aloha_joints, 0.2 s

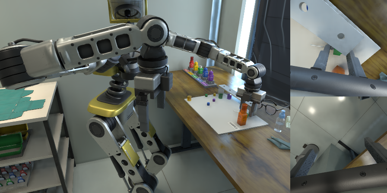R joints 33 101 -13 127 -71 100 -145, 282 -370 287, 0 0 -100, 0 100 0, 110. L joints 69 26 -80 63 74 -83 -81, 547 186 37, -1 1 -100, 89 -45 -1, 37. Torso joints 381. Base. Camera 451 -810 569, -36 82 -44, 92 38 -3
[1.210, 0.461, -1.399, 1.099, 1.283, -1.446, -1.412, 0.34, 0.577, 1.754, -0.231, 2.220, -1.231, 1.752, -2.535, 1.00, 0.381, 0.000, 0.000, 0.000]

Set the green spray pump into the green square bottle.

[1.210, 0.461, -1.399, 1.099, 1.283, -1.446, -1.412, 0.00, 0.576, 1.754, -0.230, 2.220, -1.231, 1.752, -2.535, 1.00, 0.381, 0.000, 0.000, 0.000]
